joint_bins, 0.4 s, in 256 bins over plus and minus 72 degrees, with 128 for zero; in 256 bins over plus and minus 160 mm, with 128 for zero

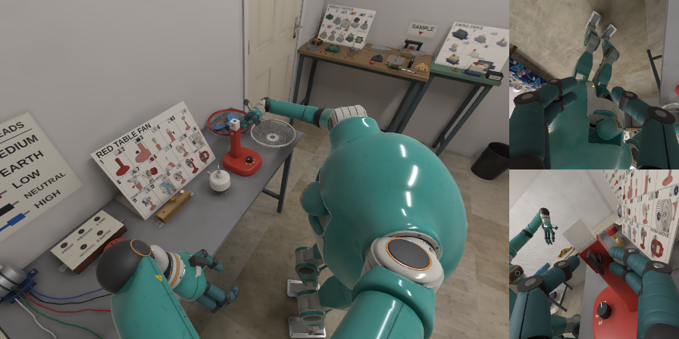R joints 6 59 23 74 -31 85 -147, 413 -460 173, 48 88 0, 72 -39 -58, 39, tips 0 -28 146, 12 28 146, -12 28 146. L joints 108 78 -79 101 -45 99 -9, 384 220 258, -50 -24 -83, 51 -86 -6, 46, tips 0 32 145, 12 -31 147, -12 -31 147. Torso joints 432. Base. Camera 318 407 796, 2 -70 -71, -100 -5 2

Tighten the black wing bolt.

132 121 137 129 117 133 103 47 128 132 128 128 124 128 128 125 128 128 128 128 128 128 128 128 94 128 128 128 128 128 128 128 128 128 128 128 128 128
